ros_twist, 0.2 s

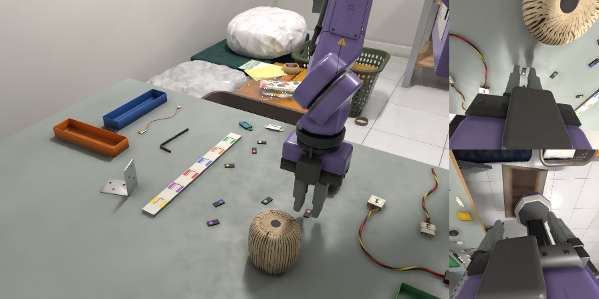R 420 61 223, 0 0 -100, 0 -100 0, 94. L 309 615 32, 0 0 -100, 99 -11 0, 20. Camera 250 1107 468, 33 -76 -56, -92 -39 -1

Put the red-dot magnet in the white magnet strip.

right_twist: {linear: {x: 0.000, y: 0.000, z: 0.000}, angular: {x: 0.00, y: 0.00, z: 0.00}}
right_gripper: {position: 0.094}
left_twist: {linear: {x: 0.007, y: 0.003, z: -0.045}, angular: {x: 0.00, y: 0.00, z: 0.00}}
left_gripper: {position: 0.020}
